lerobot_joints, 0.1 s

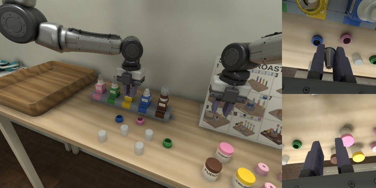R joints -40 45 -21 117 18 -63 38, 109 -330 150, 0 0 -100, 0 -100 0, 24. L joints -9 12 -64 100 -3 -85 64, 130 -7 124, 0 0 -100, -3 -100 0, 18. Torso joints 728. Base. Camera -349 -199 422, 82 25 -51, 33 -94 6
{"right_j1.pos": -40.4, "right_j2.pos": 44.8, "right_j3.pos": -20.5, "right_j4.pos": 117.2, "right_j5.pos": 18.2, "right_j6.pos": -62.6, "right_j7.pos": 37.7, "right_grip.pos": 25, "left_j1.pos": -8.6, "left_j2.pos": 12.1, "left_j3.pos": -64.5, "left_j4.pos": 99.7, "left_j5.pos": -2.5, "left_j6.pos": -85.2, "left_j7.pos": 63.5, "left_grip.pos": 19, "t1.pos": 727.8, "forward.pos": 0.0, "left.pos": 0.0, "turn_left.pos": 0.0}

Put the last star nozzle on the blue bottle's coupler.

{"right_j1.pos": -40.4, "right_j2.pos": 44.9, "right_j3.pos": -20.5, "right_j4.pos": 117.2, "right_j5.pos": 18.2, "right_j6.pos": -62.6, "right_j7.pos": 37.7, "right_grip.pos": 25, "left_j1.pos": -4.4, "left_j2.pos": 7.4, "left_j3.pos": -62.7, "left_j4.pos": 97.7, "left_j5.pos": -0.5, "left_j6.pos": -89.2, "left_j7.pos": 61.2, "left_grip.pos": 15, "t1.pos": 727.8, "forward.pos": 0.0, "left.pos": -0.1, "turn_left.pos": 0.0}
